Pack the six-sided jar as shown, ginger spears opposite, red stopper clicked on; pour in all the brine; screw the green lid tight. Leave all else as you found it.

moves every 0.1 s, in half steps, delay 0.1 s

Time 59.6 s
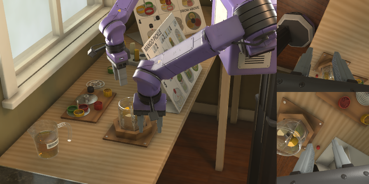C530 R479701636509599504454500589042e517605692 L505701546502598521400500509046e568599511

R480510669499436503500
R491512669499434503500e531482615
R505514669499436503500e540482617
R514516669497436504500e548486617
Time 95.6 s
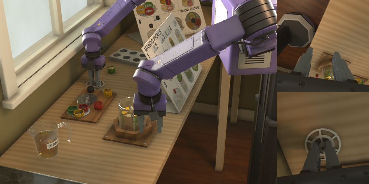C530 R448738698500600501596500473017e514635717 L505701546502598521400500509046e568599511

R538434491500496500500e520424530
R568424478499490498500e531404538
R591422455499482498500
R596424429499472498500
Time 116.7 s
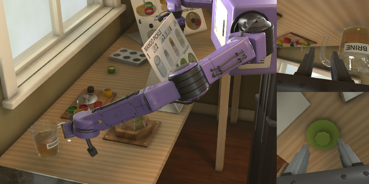C530 R541720765500600500434500575064e623665747 L437721579465557574409500458038e529650528

L476538553500500500500
L480534544
L484526535
L491518521
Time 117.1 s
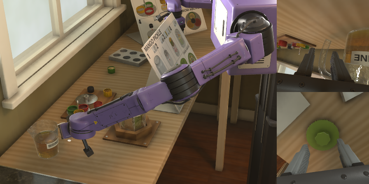C530 R541720765500600500434500575064e623665747 L433726587465557574409500458038e525654536

L495508512
hold
hold
hold
L500500500500500500462
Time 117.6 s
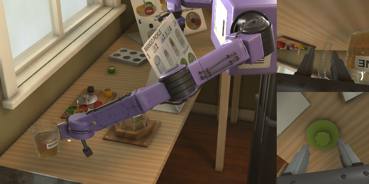C530 R541720765500600500434500575064e623665747 L432727588465557574409500458038e524655537

hold
hold
hold
hold
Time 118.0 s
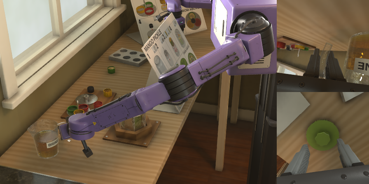C530 R541720765500600500434500575064e623665747 L432728588465557574409501458018e524656538

L500496500
hold
hold
hold
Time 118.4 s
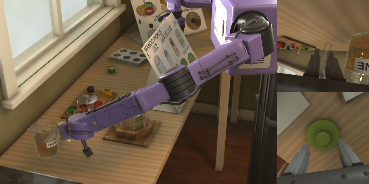C530 R541720765500600500434500575064e623665747 L432728588466557575409501458018e524656538

hold
L499494498
hold
hold
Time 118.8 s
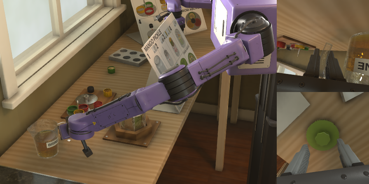C530 R541720765500600500434500575064e623665747 L432728588466557575409501458018e524655538

hold
hold
L502484499
L504470498
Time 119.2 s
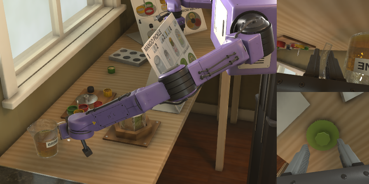C530 R541720765500600500434500575064e623665747 L432727588466557575409501458018e524655538

L512450496499502503500
L523434492499506503500
L544426486498514501500
L566424479500522500500
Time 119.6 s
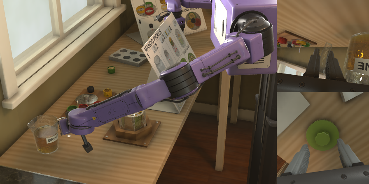C530 R541720765500600500434500575064e623665747 L434720587466557575409501459018e526648531

L587432473501534497500
L601442470502544495500e539468446
L611456467501552493500
L617466464501556493500
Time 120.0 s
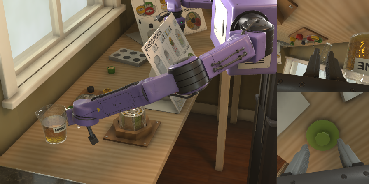C530 R541720765500600500434500575064e623665747 L447710584481557580403503475018e532642522

L620478462501558493500
L622482461501558493500
L623488459499558494500
L623490459498558492500
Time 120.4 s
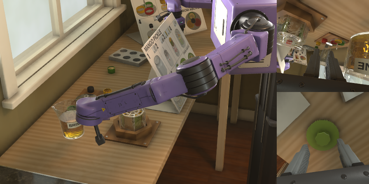C530 R541720765500600500434500575064e623665747 L466706578508557582400508505018e537640517

L622492457498558492500
L622492457498558492500
L621494455496556493500
L621492455497556495500e527490474
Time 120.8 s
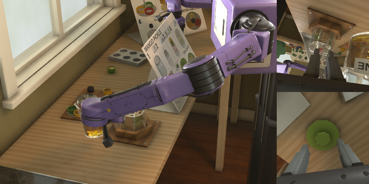C530 R541720765500600500434500575064e623665747 L485705572535557574407513534018e540637514

L623494454496558493500e528492476
L623494459496558493500
L619494465495554494500
L612494473495548496500
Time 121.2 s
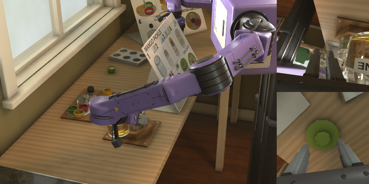C530 R541720765500600500434500575064e623665747 L504705565558557559422518560018e545636511

L600494484496536497500
L588494490499526498500
L571496497
L554496499503508501500
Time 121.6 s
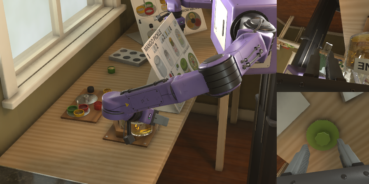C530 R541720765500600500434500575064e623665747 L519704563569557545435521573018e550634507

L532498501
L516498501
hold
hold
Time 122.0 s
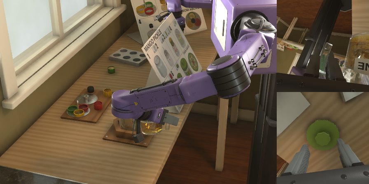C530 R541720765500600500434500575064e623665747 L525704563570556544437520575018e553634505

hold
hold
hold
L500500500
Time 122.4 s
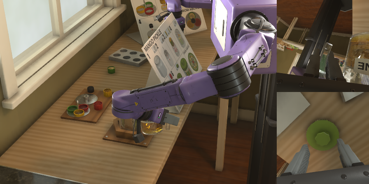C530 R541720765500600500434500575064e623665747 L525704563570556544437520575018e553634505

hold
hold
hold
hold
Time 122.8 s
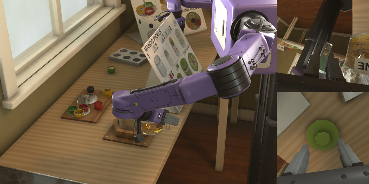C530 R541720765500600500434500575064e623665747 L525704563570556544437520575018e553635506

L507490519499492485500
L513480538496484471500
L513472552488478464500
L509470556482476466500e479500511
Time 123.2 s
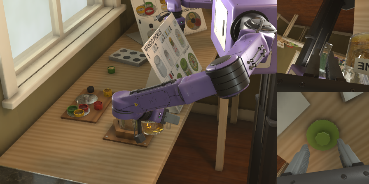C530 R541720765500600500434500575064e623665747 L526703566573551546436527572018e551634507

L504470555478476471500e485496510
L503470553479476473500
L502470551479476473500
L501466549479476473500
